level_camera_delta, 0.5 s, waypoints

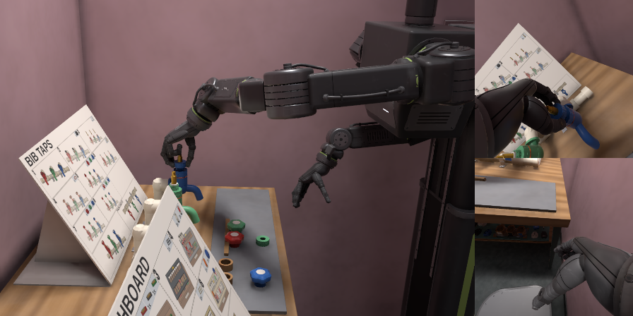R 231 595 1328, 8 84 -53, -88 31 36, 81, tips 13 -10 103, 18 89 104, 3 90 105, -11 90 102, -24 88 86. L -135 429 1181, 1 100 -1, 100 -1 -9, 24, tips 12 -19 105, 20 -55 106, 5 -55 105, -9 -34 52, -17 -33 47. Camera 570, 1 33 94, 100 -3 0

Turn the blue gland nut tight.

R500500501500500500500 L501499500501634500485t501481495i498510497m500511496r500499496l500499496
